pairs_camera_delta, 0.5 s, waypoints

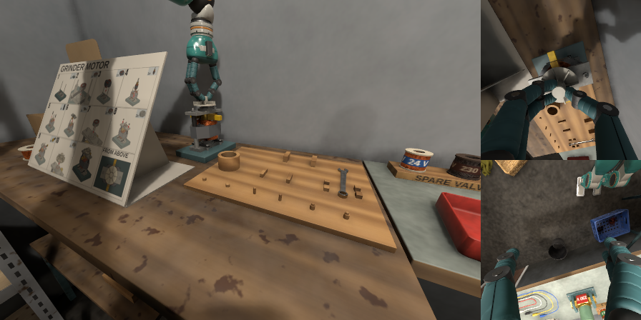R 393 80 -186, 0 92 39, -72 -27 64, 126, tips 0 -75 146, 12 74 147, -12 74 147. L -107 -193 510, -3 93 36, 78 -21 59, 9, tips 0 13 144, 12 -13 146, -12 -13 146. Base. Head 44 23. Camera 198, 0 -92 -38

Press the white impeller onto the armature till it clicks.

R: position x=+0 y=+0 z=+0 | L: position x=+0 y=+11 z=+5 rotation rx=-0.4 ry=+0.0 rz=-0.1 grip=-9 thumb thumb_x=+0 thumb_y=-31 thumb_z=-19 index index_x=+0 index_y=+27 index_z=-14 middle middle_x=+0 middle_y=+29 middle_z=-16 | base forward=+0 left=+0 turn_left=+0.0
